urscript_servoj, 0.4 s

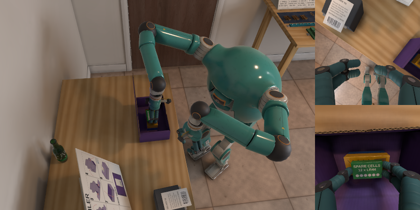R joints 137 66 -103 114 100 -73 11, 494 -153 71, 11 -6 -99, 48 88 0, 66, tips 0 -42 145, 12 40 146, -12 40 146. L joints 131 65 -76 103 -77 94 -20, 517 138 182, 13 1 -99, 4 -100 -1, 28, tips 0 23 129, 12 -22 130, -12 -22 131. Torso joints 359. Base. Camera 972 482 1172, -39 -48 -79, -80 60 3
servoj([2.3972, 1.1564, -1.8058, 1.9820, 1.7483, -1.2794, 0.1848]) # right
rq_move(122) # right
set_thumb([0.000, -0.042, 0.145]) # right
set_index([0.012, 0.040, 0.146]) # right
set_middle([-0.012, 0.040, 0.146]) # right
servoj([2.2801, 1.1419, -1.3340, 1.7986, -1.3434, 1.6430, -0.3531]) # left
rq_move(199) # left
set_thumb([0.000, 0.023, 0.129]) # left
set_index([0.012, -0.022, 0.130]) # left
set_middle([-0.012, -0.022, 0.131]) # left
set_torso([0.359])
set_base([0.000, 0.000, 0.0000])

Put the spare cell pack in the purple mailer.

servoj([2.4027, 1.1500, -1.8267, 1.9848, 1.7440, -1.2607, 0.1897]) # right
rq_move(111) # right
set_thumb([0.000, -0.046, 0.145]) # right
set_index([0.012, 0.044, 0.146]) # right
set_middle([-0.012, 0.043, 0.147]) # right
servoj([2.2789, 1.1418, -1.3345, 1.7981, -1.3439, 1.6420, -0.3539]) # left
rq_move(198) # left
set_index([0.012, -0.022, 0.131]) # left
